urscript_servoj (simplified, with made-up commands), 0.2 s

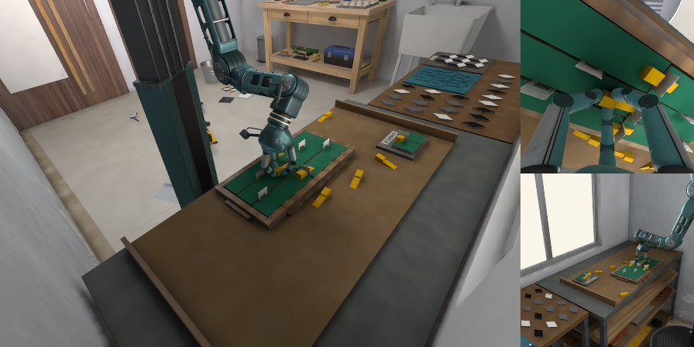R joints 31 12 85 -38 -95 -96, 361 -240 56, 0 4 -100, 48 87 3, 18, tips 0 -16 152, 15 8 153, -16 9 153. Torso joints 785. Base. Camera 521 -842 563, -26 72 -64, 96 28 -7
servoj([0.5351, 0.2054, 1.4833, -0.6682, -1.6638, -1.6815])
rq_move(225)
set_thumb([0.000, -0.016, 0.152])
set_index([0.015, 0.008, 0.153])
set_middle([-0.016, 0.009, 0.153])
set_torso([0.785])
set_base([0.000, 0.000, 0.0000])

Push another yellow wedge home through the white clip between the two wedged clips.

servoj([0.5195, 0.2063, 1.4814, -0.6682, -1.6721, -1.6689])
rq_move(250)
set_thumb([0.000, -0.010, 0.149])
set_index([-0.003, 0.003, 0.144])
set_middle([0.002, 0.004, 0.145])
set_base([0.000, 0.000, -0.0001])
